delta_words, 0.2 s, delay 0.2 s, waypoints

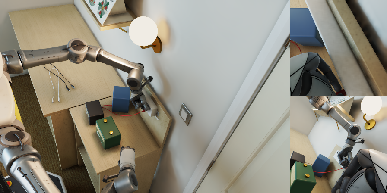R 40 1139 669, -5 87 50, 8 -49 87, 0, tips 23 48 87, 19 51 134, 6 47 80, -11 43 72. L 152 1180 999, 53 69 -50, 34 -71 -62, 0, tips 18 -39 122, 19 -61 123, 7 -49 68, -11 -46 60. Base. Camera 2153, 9 73 68, 99 -13 0

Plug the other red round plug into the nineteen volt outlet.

R right 0t500499500i500501501m500499501r500500500 L left 1 near 1 cw 1 open 10t499509499i498490499m500501505r500502504 B500500500
